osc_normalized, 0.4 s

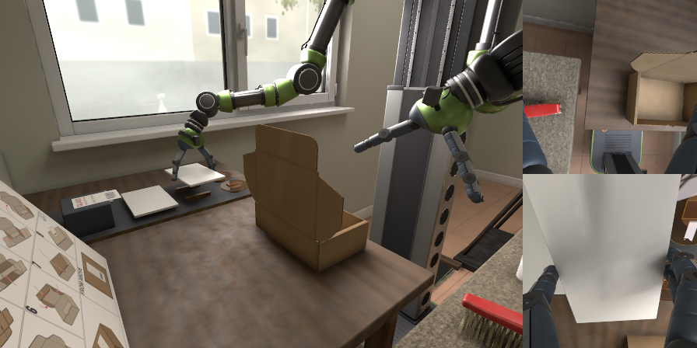R 591 -407 92, 1 -1 -100, -100 -9 -1, 126, tips 0 -72 146, 12 72 147, -12 72 146. L 468 255 243, 50 -12 -86, 0 -99 13, 126, tips 0 103 127, 12 -103 129, -12 -103 129. Base. Camera 926 486 410, -54 -77 -34, -82 58 -2

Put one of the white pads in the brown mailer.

[-0.208, 0.055, 0.098, -0.088, -0.129, 0.778, -0.78, 0.000, 0.000, 0.000, 0.000, 0.000, 0.000, 0.000, 0.000, 0.000, 0.000, 0.000, 0.000, 0.000, 0.000, 0.000, -1.00, 0.000, 0.000, 0.000, 0.000, 0.000, 0.000, 0.000, 0.000, 0.000, 0.000, 0.000, 0.000]
